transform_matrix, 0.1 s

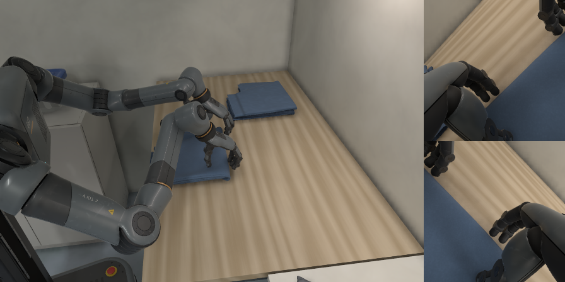R 604 -38 40, -10 2 -99, 99 -10 -10, 58, tips 17 10 123, 27 84 125, 6 84 124, -16 84 121. L 659 133 38, -9 5 -99, -89 45 11, 58, tips 17 -10 123, 27 -84 125, 6 -84 124, -16 -84 121. Base. Camera 304 -788 705, 28 76 -58, 93 -37 -4
right matrix: 0.104 0.990 -0.100 0.604 0.995 -0.103 0.015 -0.038 0.005 -0.101 -0.995 0.040; gripper: 0.058; thumb: 0.017 0.010 0.123; index: 0.027 0.084 0.125; middle: 0.006 0.084 0.124; ring: -0.016 0.084 0.121
left matrix: -0.452 -0.887 -0.093 0.659 -0.892 0.449 0.052 0.133 -0.005 0.106 -0.994 0.038; gripper: 0.058; thumb: 0.017 -0.010 0.123; index: 0.027 -0.084 0.125; middle: 0.006 -0.084 0.124; ring: -0.016 -0.084 0.121
base: 0.000 0.000 0.000

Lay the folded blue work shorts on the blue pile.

right matrix: 0.104 0.990 -0.098 0.604 0.995 -0.103 0.016 -0.038 0.005 -0.099 -0.995 0.031; gripper: 0.057; middle: 0.006 0.085 0.125
left matrix: -0.452 -0.888 -0.090 0.659 -0.892 0.449 0.052 0.132 -0.006 0.104 -0.995 0.030; thumb: 0.017 -0.009 0.123
